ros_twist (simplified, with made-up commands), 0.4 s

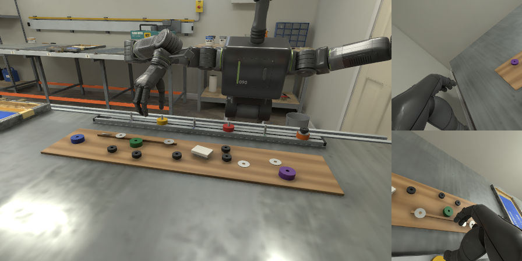R 527 -326 86, 0 0 -100, 91 -41 0, 62, tips 15 8 125, 23 85 126, 6 86 126, -10 40 66, -22 39 59. L 504 382 333, 0 0 -100, -100 0 0, 96, tips 15 12 123, 21 -106 124, 4 -106 125, -13 -107 122, -28 -104 102. Base. Camera 1186 -51 337, -89 -17 -42, -20 98 2

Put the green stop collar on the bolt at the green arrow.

right_twist: {linear: {x: 0.089, y: -0.019, z: 0.001}, angular: {x: 0.00, y: 0.01, z: -0.72}}
right_gripper: {position: 0.062}
right_thumb: {thumb_x: 0.000, thumb_y: 0.000, thumb_z: 0.000}
right_index: {index_x: 0.000, index_y: 0.000, index_z: 0.000}
right_middle: {middle_x: 0.000, middle_y: 0.000, middle_z: 0.000}
right_ring: {ring_x: 0.000, ring_y: 0.000, ring_z: 0.000}
right_little: {little_x: 0.000, little_y: 0.000, little_z: 0.000}
left_twist: {linear: {x: 0.000, y: 0.000, z: 0.000}, angular: {x: 0.00, y: 0.00, z: 0.00}}
left_gripper: {position: 0.096}
left_thumb: {thumb_x: 0.000, thumb_y: 0.000, thumb_z: 0.000}
left_index: {index_x: 0.000, index_y: 0.000, index_z: 0.000}
left_middle: {middle_x: 0.000, middle_y: 0.000, middle_z: 0.000}
left_ring: {ring_x: 0.000, ring_y: 0.000, ring_z: 0.000}
left_little: {little_x: 0.000, little_y: 0.000, little_z: 0.000}
cmd_vel: {linear: {x: 0.000, y: 0.000}, angular: {z: 0.000}}
